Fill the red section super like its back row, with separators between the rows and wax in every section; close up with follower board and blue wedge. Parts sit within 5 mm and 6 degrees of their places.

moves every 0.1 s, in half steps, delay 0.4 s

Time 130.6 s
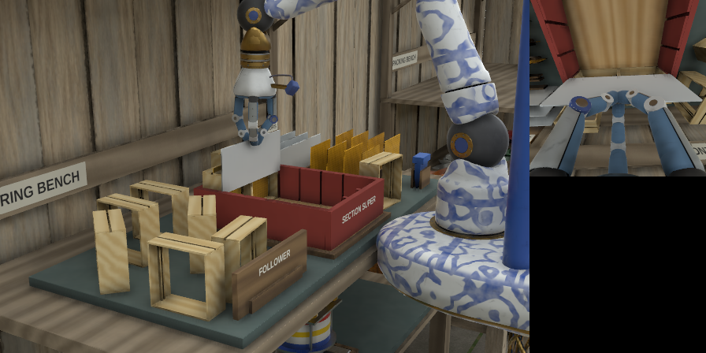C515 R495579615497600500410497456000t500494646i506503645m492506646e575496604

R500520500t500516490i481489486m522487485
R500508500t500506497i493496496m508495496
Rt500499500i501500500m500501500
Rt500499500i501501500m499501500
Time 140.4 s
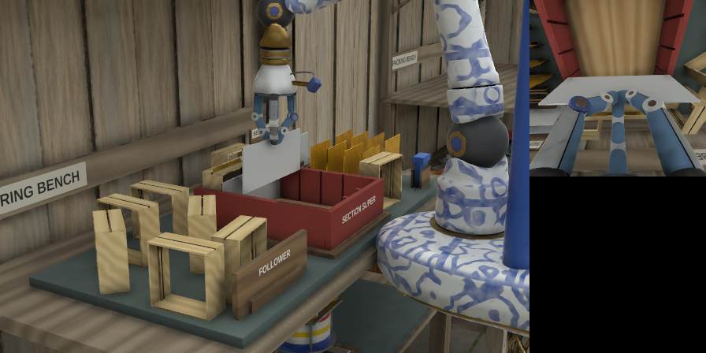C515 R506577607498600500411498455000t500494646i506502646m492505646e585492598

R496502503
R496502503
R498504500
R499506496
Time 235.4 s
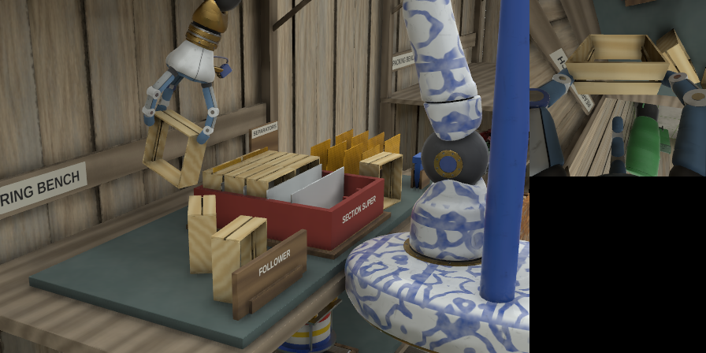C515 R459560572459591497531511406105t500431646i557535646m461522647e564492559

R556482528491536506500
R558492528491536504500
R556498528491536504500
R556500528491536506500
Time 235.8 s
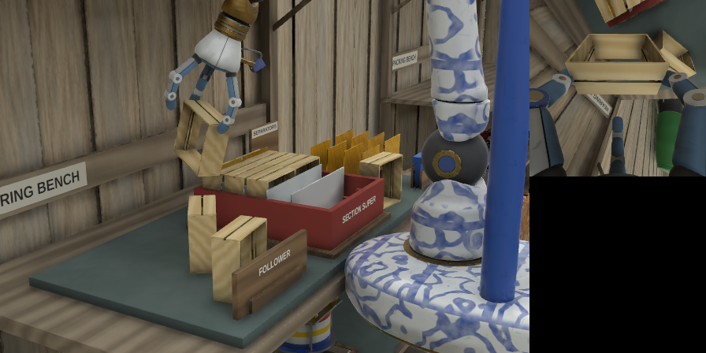C515 R470555578454589502504505400105t500431646i557535646m461522647e576490554

R554500529491534506500
R552500527491532504500
R551502525493532503500
R556502526493534503500
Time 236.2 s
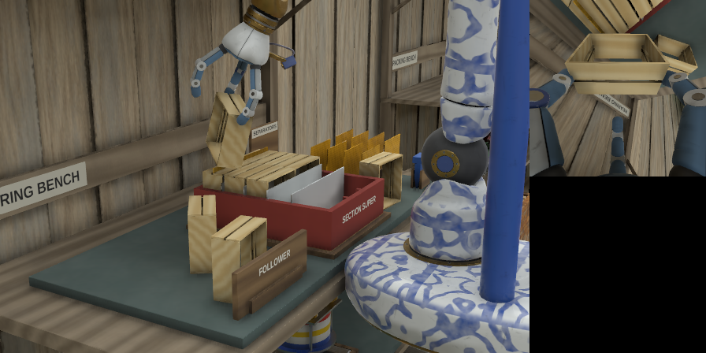C515 R481553584452587509478498402105t500431646i557535646m461522647e587490548

R558502528491536506500
R558502530491536506500
R558502530491536504500
R558502530490536502500
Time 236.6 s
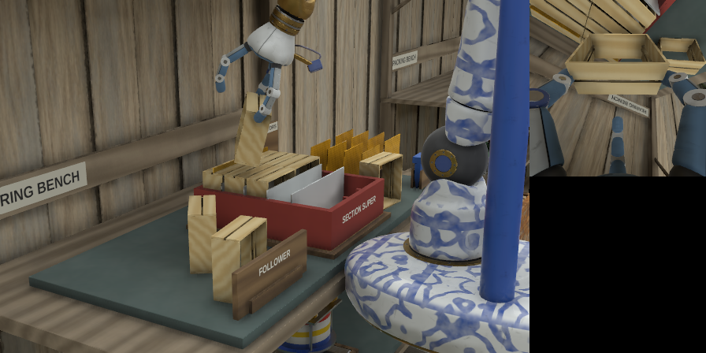C515 R492553590451586515455490411105t500431646i557535646m461522647e595491543

R555504533489536498500
R549504534487534494500
R545504534486526490500
R543504535488518488500
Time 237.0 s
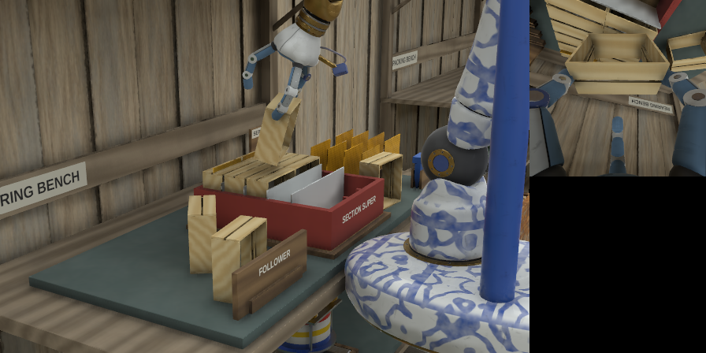C515 R505554596452585522435482427105t500431646i557535646m461522647e601493536

R545510536489510484500
R547518536488504480500
R533534526
R515544514497500494500
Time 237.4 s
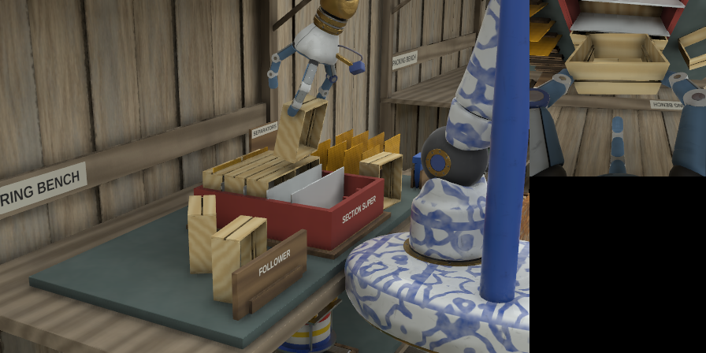C515 R516555603460589524419478446105t500431646i557535646m461522647e601494533

R504532501
hold
Rt499512501i491485501
Rt499512501
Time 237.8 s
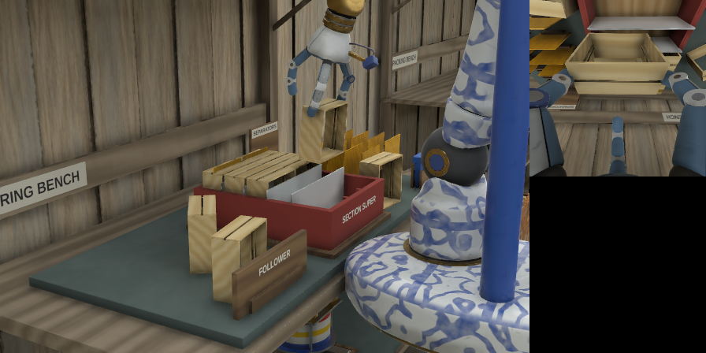C515 R525559610471594518415483451105t500431646i557535646m461522647e597492537

Rt499512501
R496502501502500502500t499512501
R492504501505500503500t499512501
R490506500505500505500t499512502
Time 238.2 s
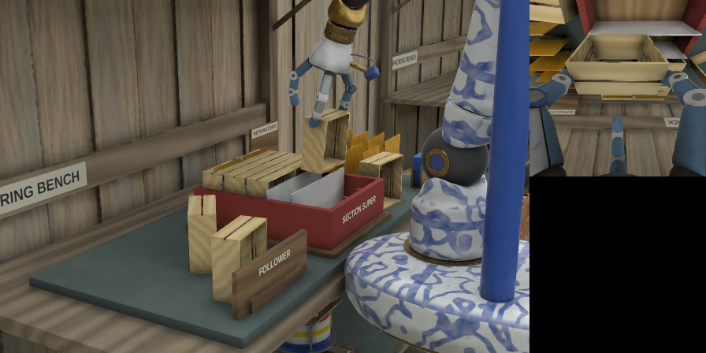C515 R525563610471594518415484451105t500431646i557535646m461522647e596492538

R494508499505500505500t499512502
R500510498t499512501
R504510499t499512501
R506508497t499512501
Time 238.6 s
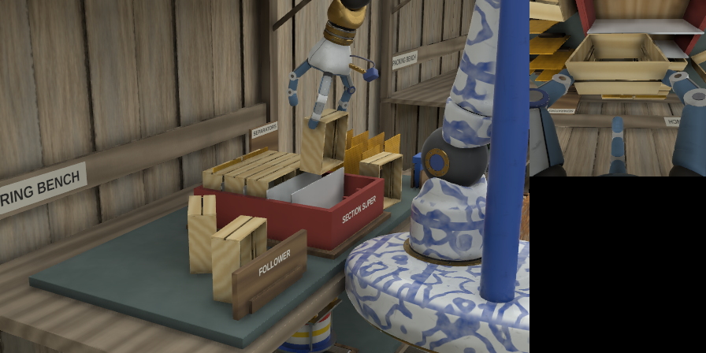C515 R525564610471594520415484450105t500431646i558534646m461522647e596492538

R506506497498500498500t499511501
R502506500497500496500t499511501
R497508505497500494500t499512501
R493508505497500494500t499512501
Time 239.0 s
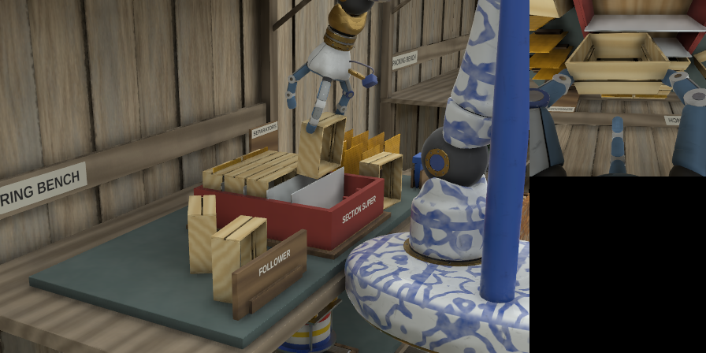C515 R524565610468592522415483450105t500431646i559534646m461522647e597492537

R493508503497500494500t499512501
R493508503497500494500t499511502
R491506506497500494500t499511502
R493506505497500494500t499512502
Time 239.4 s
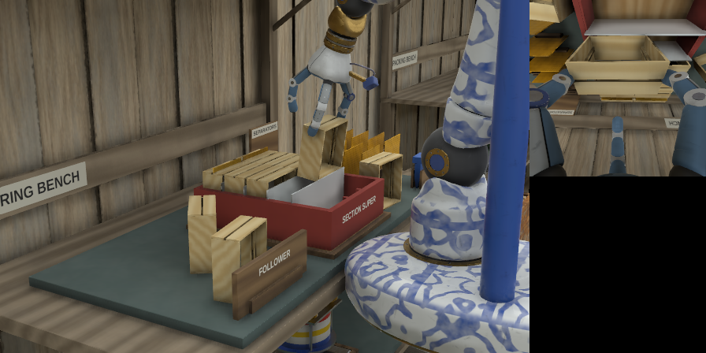C515 R524567610470593520415484450105t500431646i558534646m461522647e596492538

R494510503497500496500t499512501
R496510503498500498500t499512501
R496510503498500498500t499512501
R496510503497500496500t499512501
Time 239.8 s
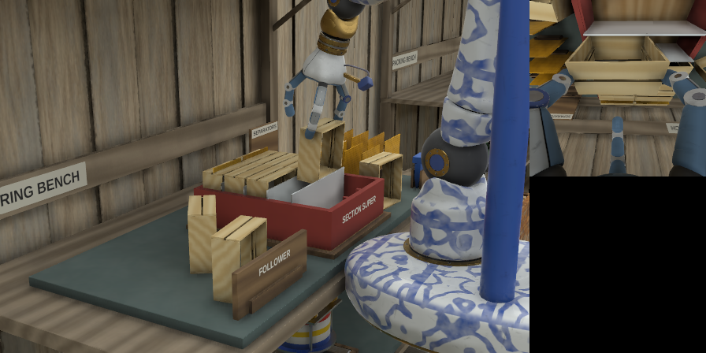C515 R523569611474595518414486451106t500431646i559534646m461522647e593491541

R496508503t499511501
Rt499511501
Rt499512501
Rt499512501
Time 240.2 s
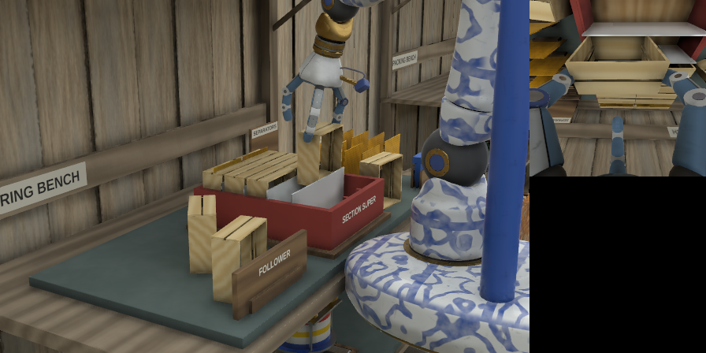C515 R522571612476596516414487451106t500431646i559534646m461522647e591490544

Rt499512501
R502508502t499511501
R503522506500502498500t499511502i489486501
R502536510t499512502
R501544508t499512502
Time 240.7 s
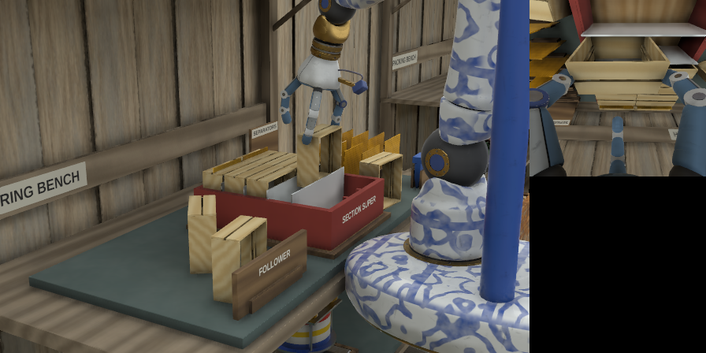C515 R522572612477596516414488451106t500431646i559534646m461522647e590490545

R500550502498500498500t499512501
R500554498t499511501
R500548500t499506501i494493501
R500532500t500500501i499500500
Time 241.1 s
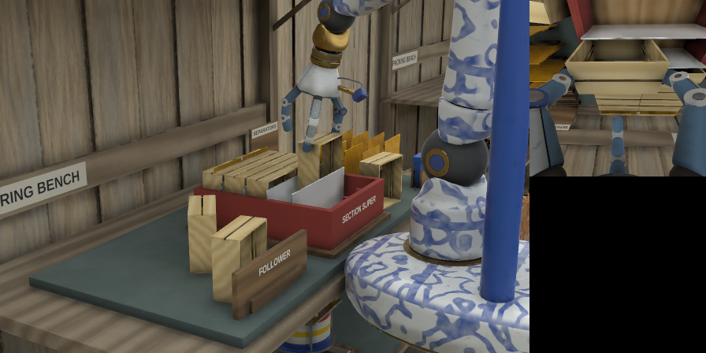C515 R522576613478596516413488452106t500431646i559534646m461522647e588490546

R500516500t500499500i501500500m499501500
Rt500499500i502500500m498501500
Rt500498500i502500500m497502500
Rt500498500i502501500m497502500
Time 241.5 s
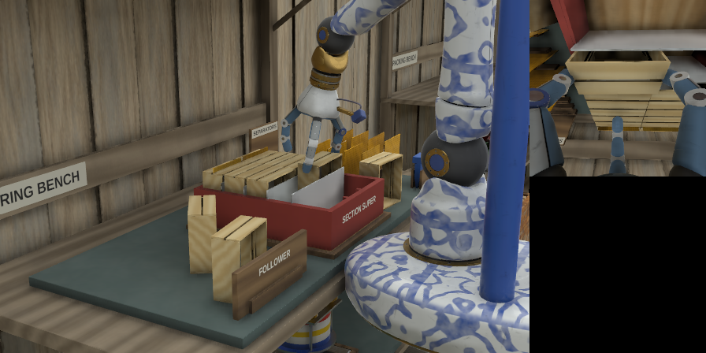C515 R522588613479597515413488452106t500431646i559535646m461522647e584489551

Rt500495500i507503501m489506500
R500500500t500492500i510505501m480511500
Rt500495500m479512500
Rt500501500i501501500
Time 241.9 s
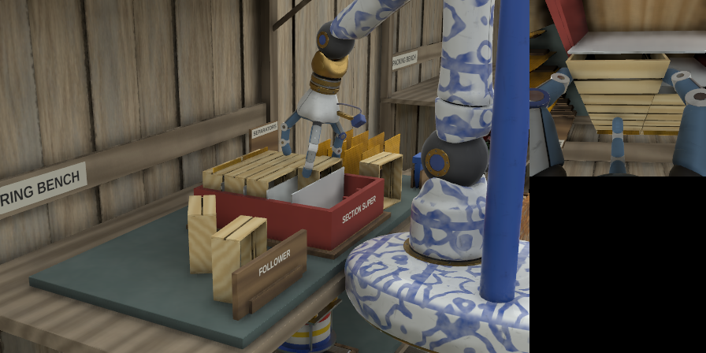C515 R522589613479597515413488452111t500428646i561536646m459524647e584489551

Ri497498500m494504499
Rt500503500i496498500
Ri497498500
Ri497498500
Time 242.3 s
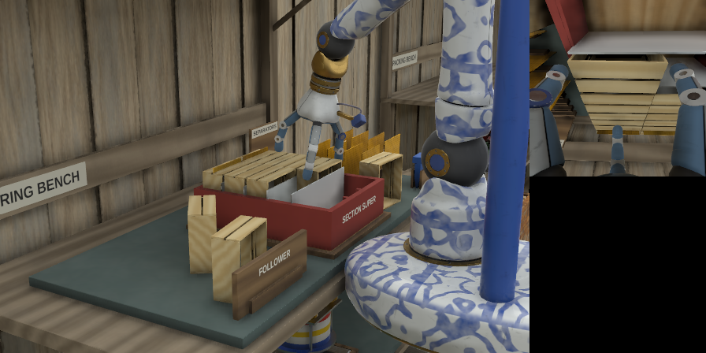C515 R522589613479597515413488452137t500421646i571541647m441534647e584489551

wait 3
R500484500
R500468502
R505456505500506500500t500504501i495497501m506497501
R508456511500512500500t500501500i499500500m501500500
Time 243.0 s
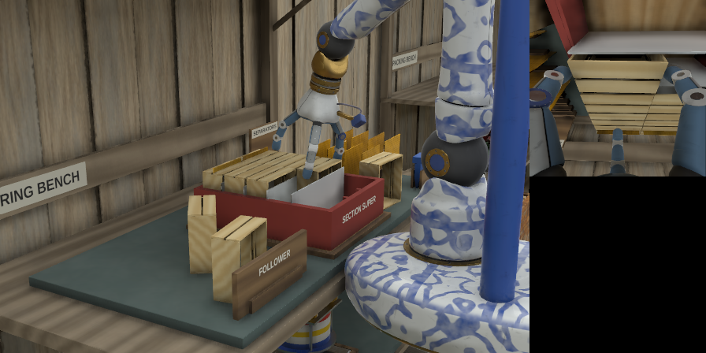C515 R522589613479597515413488452134t500425647i565537647m435537647e584489551

R512468518500512500500t500503501i496498501m504497501
R514482522500510500500t500499499i502501499m498501499
R511494516500506500500
hold
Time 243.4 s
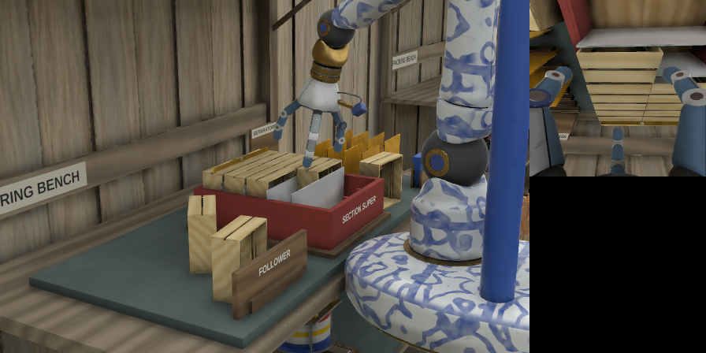C515 R522584614479597515412488453132t500426647i564537647m436537647e586490549

Rt500499500m499501500
hold
hold
B497495500
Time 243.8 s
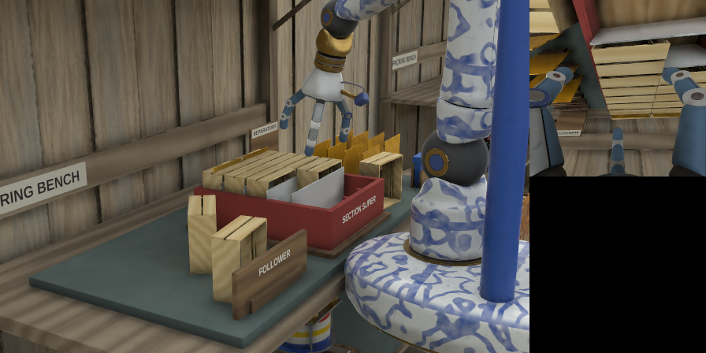C515 R525579617480597517409488460131t500427646i563537647m437537646e586490549

B493488500
B488479500
B483472500
B479466500
B478463500
B478463500
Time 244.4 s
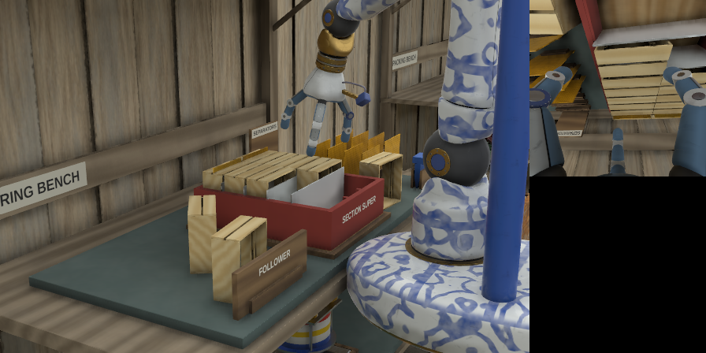C515 R526579618480597517409489460132t500426646i564537646m436537646e588490550

B479464500
B481468500
B484473500
B489481500
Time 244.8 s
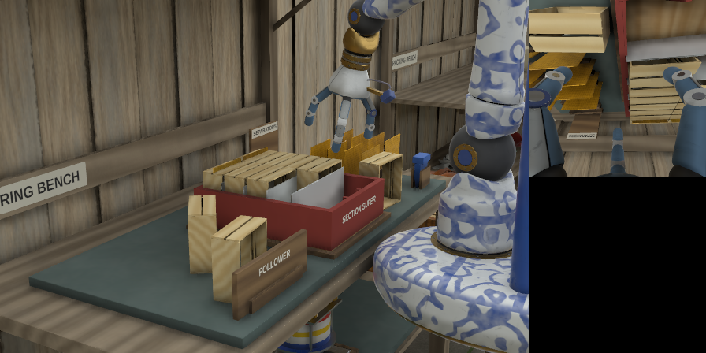C515 R541579626480597517409488460132t500426646i564537646m436537646e602490557

B494491500
hold
hold
hold
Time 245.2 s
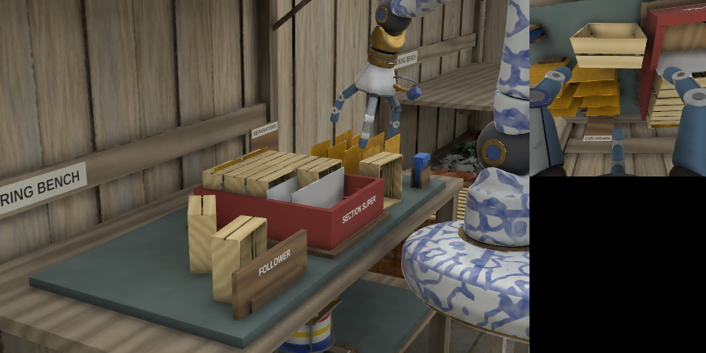C515 R553579633480597517409488460132t500426646i564537646m436537646e616490565

hold
hold
R500502500
R500510502
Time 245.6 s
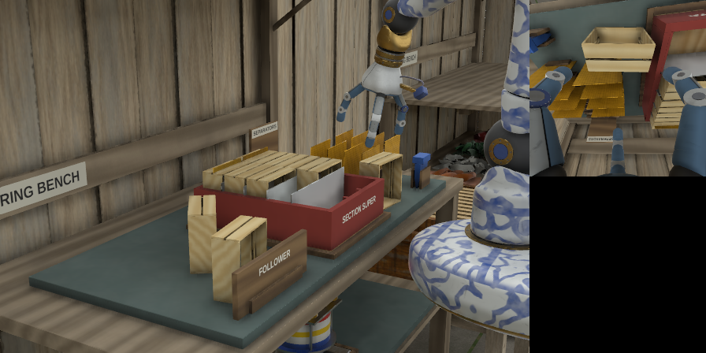C515 R557579635480597517409488460132t500426646i564537646m436537646e618490566

R498520502
R496526503
R498528500498500500500
R498526502
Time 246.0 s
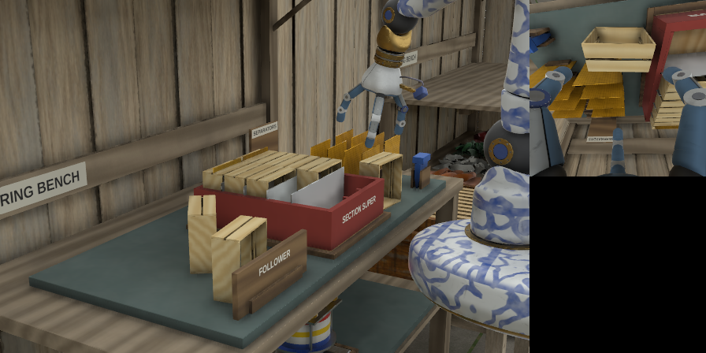C515 R557579635480597517409488460132t500426646i564537646m436537646e618490566

R498526502
R498526502
R500526500
R500520500
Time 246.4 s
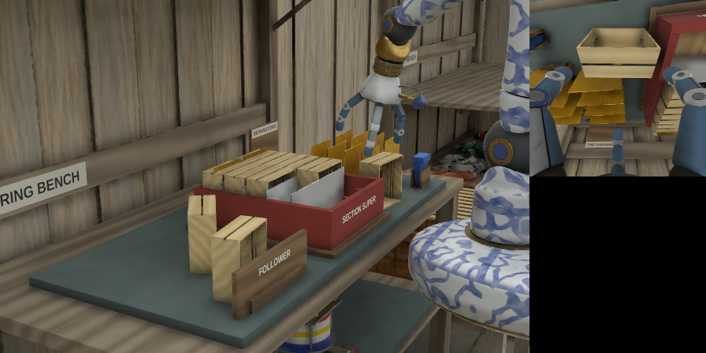C515 R557585635480597516409488460132t500426646i564537646m436537646e617489568

R500514500t500504500i497498500m503498500
R500508500t500510500i492495500m507495500
R500504500t500512500i489494500m510494500
R500502500t500504500i500499500m510494500
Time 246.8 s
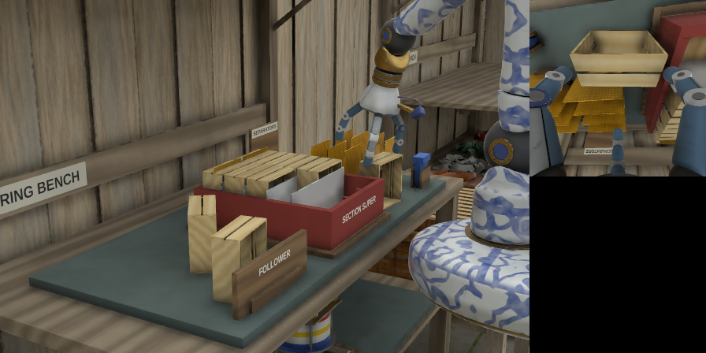C515 R556590636480597516409488460132t500426646i564537646m436537646e614489571

Rt500496500m511494500
Rt500497500i498496501m504498500
Rt500502501i491494502m502499501
Rt500508502i487492502m505497501
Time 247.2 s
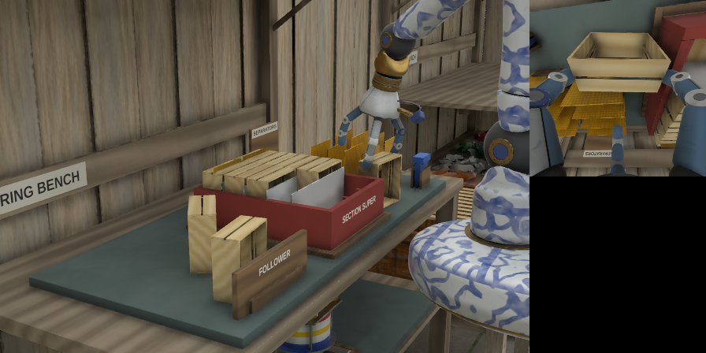C515 R556592636480597516409488460119t500432646i559537646m444532646e613489572

Rt500512502i486491502m509495501
Ri489490501m508495500
Rt500514501i488487500m508495499
Ri489486500m505497499
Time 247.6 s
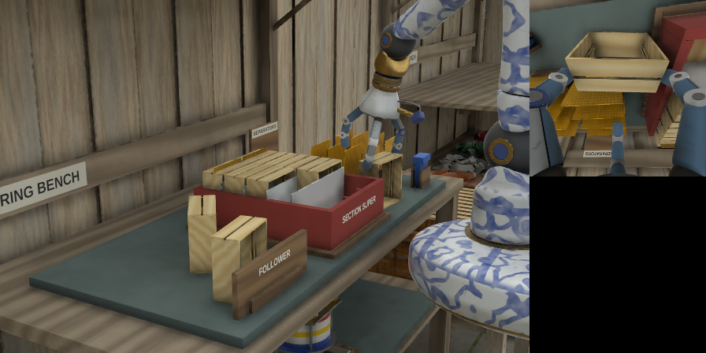C515 R556592636480597516409488460114t500429646i558535647m451529647e613489572

Ri490485500
hold
hold
R500476500t500512501i489483501
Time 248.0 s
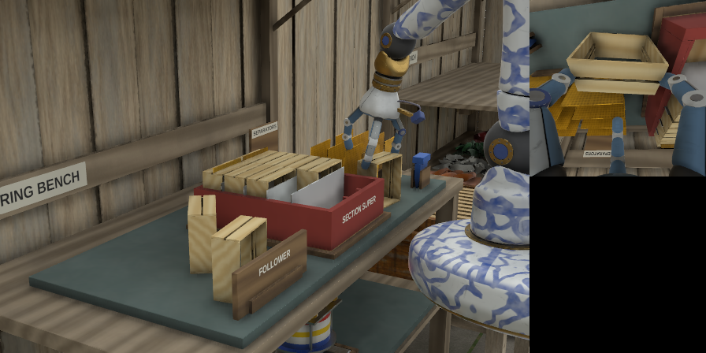C515 R557592636480597516409488460104t500431647i555536647m461523647e613489572

R500450500
R500430498
R500422498
R500418500
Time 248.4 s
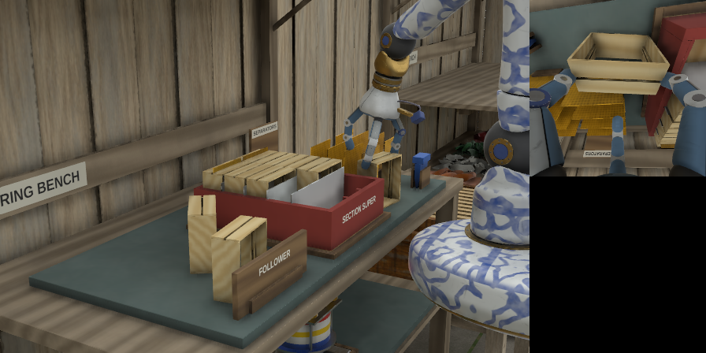C515 R557592636480597516409488460103t500432647i556537646m462522647e613489572

R500420500502500500500
R495424497t499512501i490483501
R488430488
R470452469500498502500
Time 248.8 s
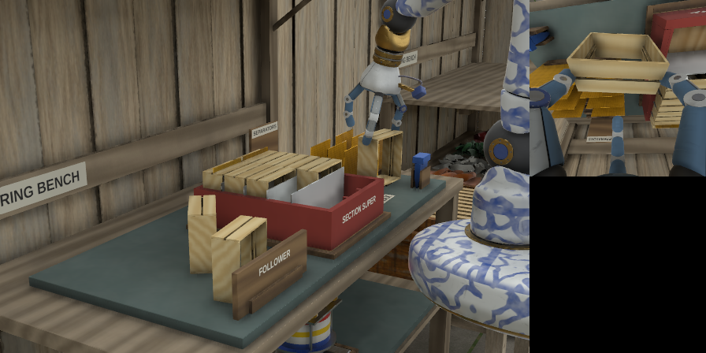C515 R556577635480597516409488460103t500431647i556536646m462522647e618490567

R452474448500496502500
R437488432501496504500
R429492426501494504500
R427496422503494504500
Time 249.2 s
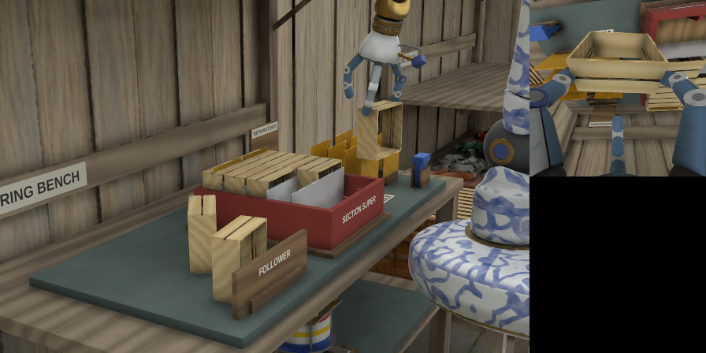C515 R555561634480596517409488460104t500431646i557535646m462522647e621490563

R426498420503494504500
R426500420501494504500
R427500422501494506500
R425498422501494506500
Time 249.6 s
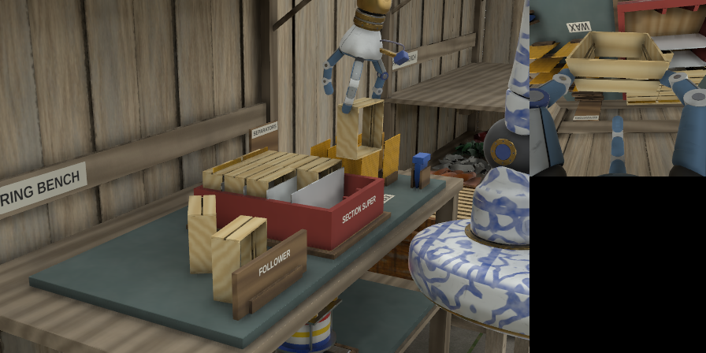C515 R541559619477596518411487456104t500431646i557534646m462522647e622490562

R427500422501494504500
R429500426501494504500
R434504431501496504500
R457518453501498504500
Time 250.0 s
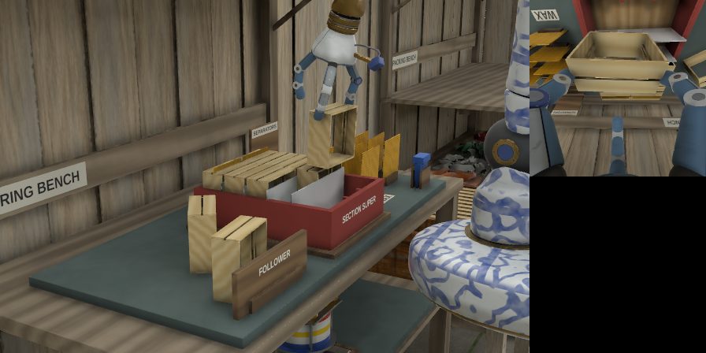C515 R528559605475595519413486453104t500431646i557534646m462522647e619490563

R478530478
R493522493
R500510498500500500500
Rt499513501i490484501
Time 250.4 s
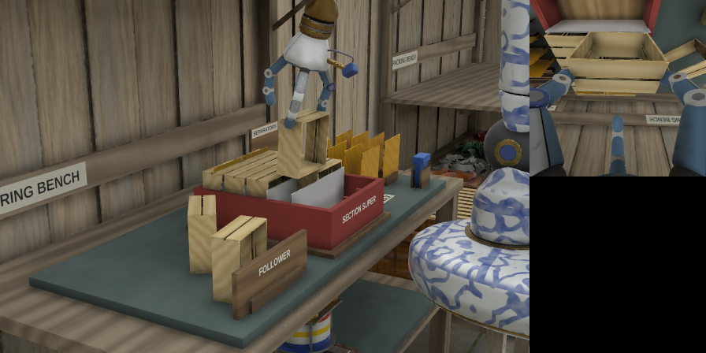C515 R512559587472594519415485450104t500431646i557534646m462522647e611490567

Rt499513501
Rt499513501i490485501
Rt499513501
R498500502502498502500t499513502
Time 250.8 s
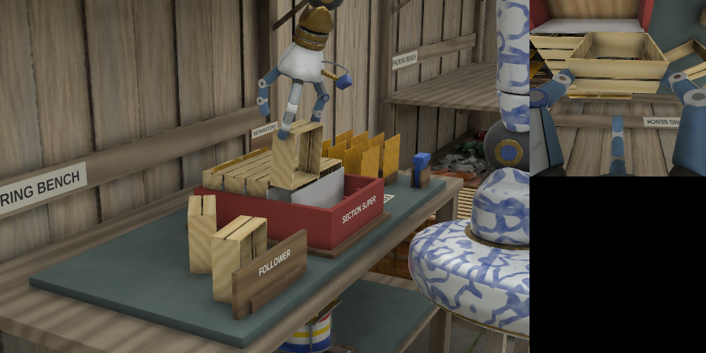C515 R510563586472594519415485450104t500431646i557534646m462522647e608490569

R497502505505496507500t499513502
R499506506508496509500t499513501
R501508504t499513501
R502510502503500504500t499513501
R504510499t499513501
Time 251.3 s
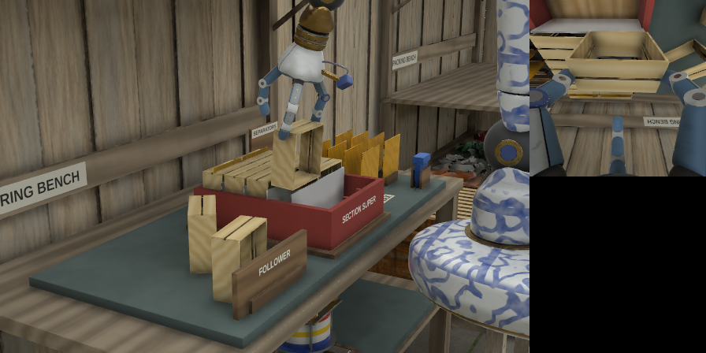C515 R510563586471594520415484450104t500431646i558534646m462522647e608490569

R508506499500500500500t499513501
R506506499497500496500t499513501i489485501
R500508502497500494500t499513501
R497508507497500494500t499513501
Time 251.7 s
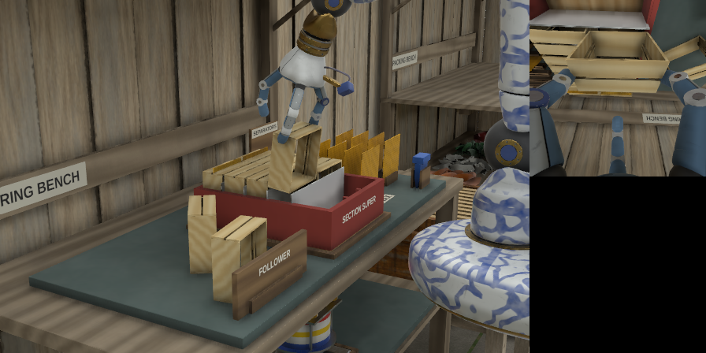C515 R510565587467592523416483448104t500431646i558534646m462522647e610490567

R495508507497500494500t499513502
R495506507497500494500t499513502
R493508507497500494500t499513501
R493506507497500494500t499513501
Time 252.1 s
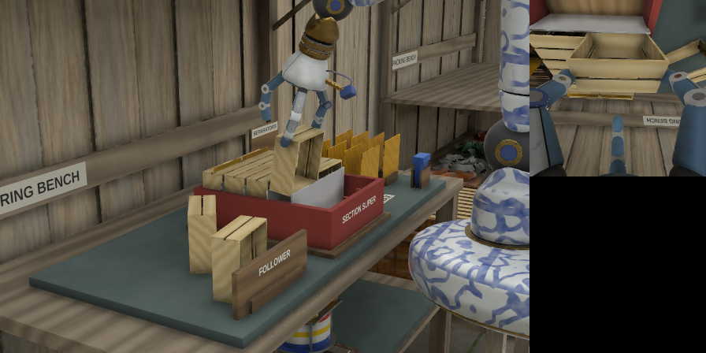C515 R511566587468592522416483448104t500431646i558534646m462522647e610490568

R493506507497500496500t499513501
R495508505497500496500t499512501
R496510503t499512501
R498512502497500496500t499512501
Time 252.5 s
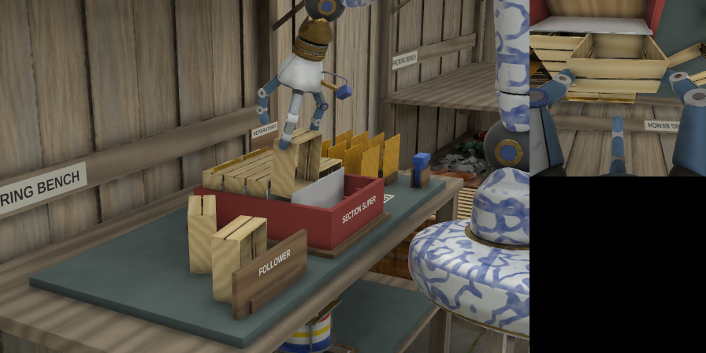C515 R510568588472594520416486448104t500431646i558534646m462522647e606490570

R498512502t499513501
R496508503500500498500t499513501
R498504500t499512501
Rt499512501
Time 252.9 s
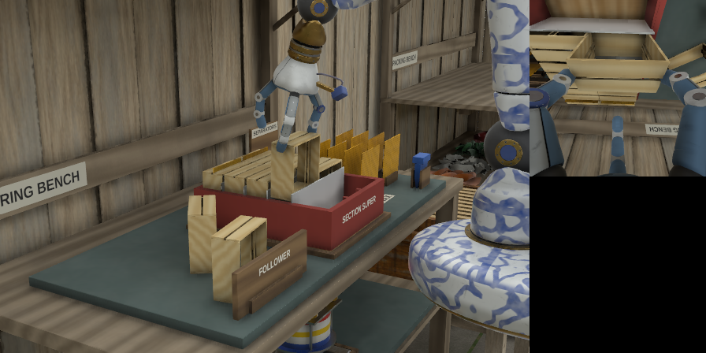C515 R509570589475595518415487449104t500431646i558534646m462522647e603490572

Rt499512501
Rt499512501
R500504500t499512501
R500516502t499512502
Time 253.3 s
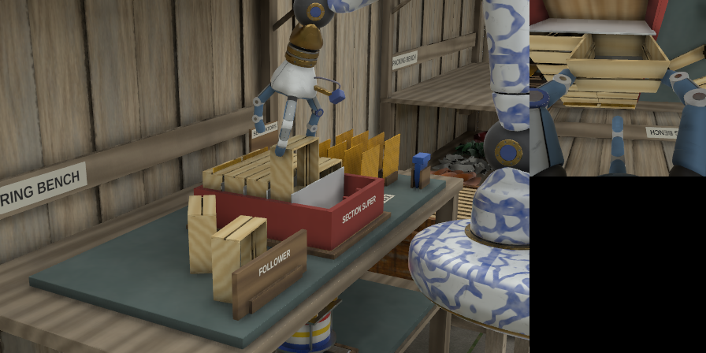C515 R508572590476596517415488449104t500431646i558534646m462522647e602490573

R498528502498502498500t499513502
R498538502t499513501
R500540500t499513501
R500540500t499512501
